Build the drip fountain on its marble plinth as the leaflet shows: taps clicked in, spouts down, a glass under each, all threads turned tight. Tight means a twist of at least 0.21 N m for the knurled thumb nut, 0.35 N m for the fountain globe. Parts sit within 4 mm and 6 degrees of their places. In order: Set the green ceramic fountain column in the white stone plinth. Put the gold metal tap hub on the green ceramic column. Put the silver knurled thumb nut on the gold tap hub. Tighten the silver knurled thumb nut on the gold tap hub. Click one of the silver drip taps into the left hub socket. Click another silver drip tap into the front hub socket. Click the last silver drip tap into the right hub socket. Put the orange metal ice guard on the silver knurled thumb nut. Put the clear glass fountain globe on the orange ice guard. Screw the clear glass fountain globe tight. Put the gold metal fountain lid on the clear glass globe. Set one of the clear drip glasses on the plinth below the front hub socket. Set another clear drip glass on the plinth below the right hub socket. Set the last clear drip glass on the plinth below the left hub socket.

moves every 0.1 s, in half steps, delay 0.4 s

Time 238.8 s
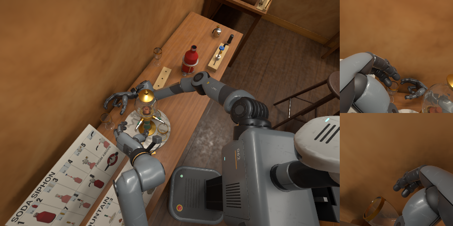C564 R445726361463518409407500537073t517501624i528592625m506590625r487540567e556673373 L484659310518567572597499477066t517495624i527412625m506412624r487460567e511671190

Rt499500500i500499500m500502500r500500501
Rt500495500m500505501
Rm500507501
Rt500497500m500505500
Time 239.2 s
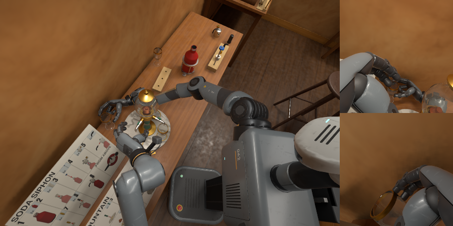C564 R439728352463518409407500538062t517507624i527587625m506585624r487540566e552676369 L484659309518567572597499477066t517495624i527412625m506412624r487460567e511671190

Rt500504500i500496500m500496500
Rt500505500i500495500
Rm500495500
Rt500504500i500495500m500494500
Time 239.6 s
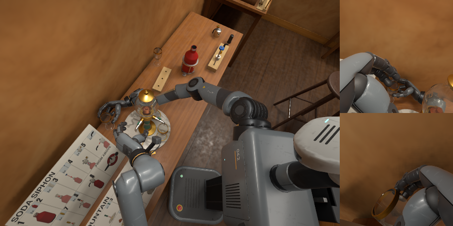C564 R438728351464518409407500537061t517508624i527586625m506586625r487540567e552676369 L483660309518567572597499477066t517495624i527412625m506412624r487460567e511671190

Rt500504500i500495500m500494500
Rt500504500i500495500m500494500
Rt500499500i500495500m500499500
Rt500502500i500499500m500498499r500500499
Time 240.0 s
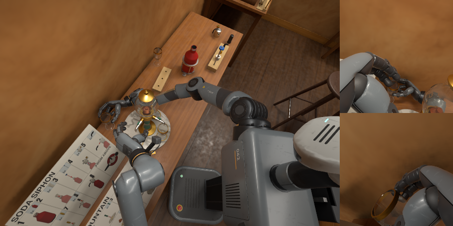C564 R438728351464518409407500537054t517511624i527582625m506582625r487540567e551676369 L483660309518567572597499477066t517495624i527412625m506412624r487460567e511671190

Rt500508499i500498499m500496498r500500498
Rt501514498i500496499m500494498r500500497
Rt501514498i500495499m500493498r500500497
Rt501514499i499493500m500492499r500500497
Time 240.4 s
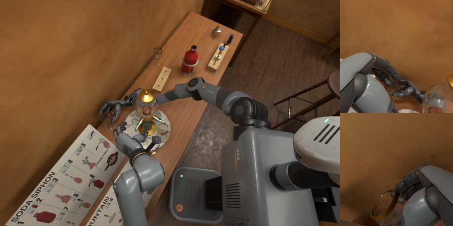C564 R438728351464518409407500537049t517512624i526577625m506578625r487540567e551676369 L483660309518567572597499477066t517495624i527412625m506412624r487460567e511671190

Rr500500497
Rr500500497
Rt501514498m500492498r500500497
hold
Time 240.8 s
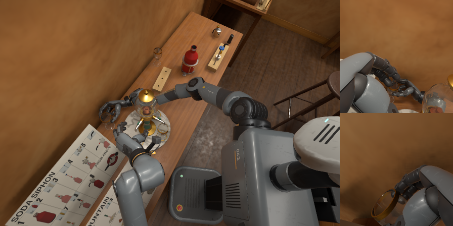C564 R438728351464518409407500537046t517514623i526577624m506577624r487540564e551676369 L483660309518567572597499477066t517495624i527412625m506412624r487460567e511671190

Rr500501497
R501498498
hold
Rr500501499
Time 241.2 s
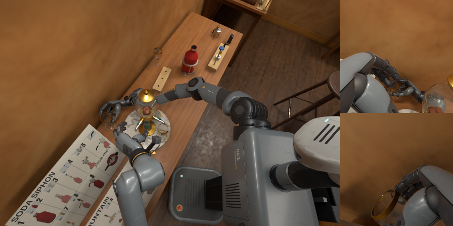C564 R438728351464518409407500537046t517514624i526576625m506577625r487540560e551676369 L483660309518567572597499477066t517495624i527412625m506412624r487460567e511671190

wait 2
R506478505
R513456515497498498500
R533448539486492495500
R553452559479488491500
